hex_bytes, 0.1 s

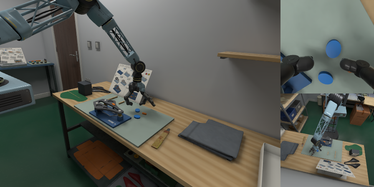R -12 449 941, -2 100 -1, 99 2 14, 45, tips 0 -35 158, 30 124 157, 0 33 160, -30 124 157. Base. Camera 514, 1 36 93, 100 -4 0

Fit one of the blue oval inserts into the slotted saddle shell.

80A8238877FA802840B3E800800800800800800800800800800800800800800800
